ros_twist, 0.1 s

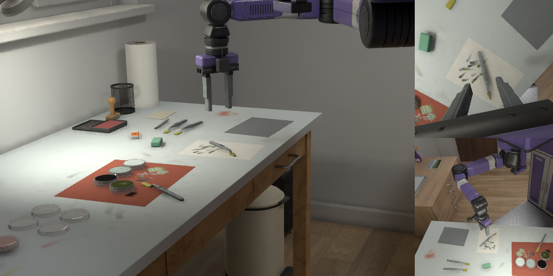R 750 256 907, 0 0 -100, 9 -100 0, 50. Camera -1026 908 1342, 91 -32 -27, -34 -94 -3

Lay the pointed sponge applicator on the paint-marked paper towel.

finished: true
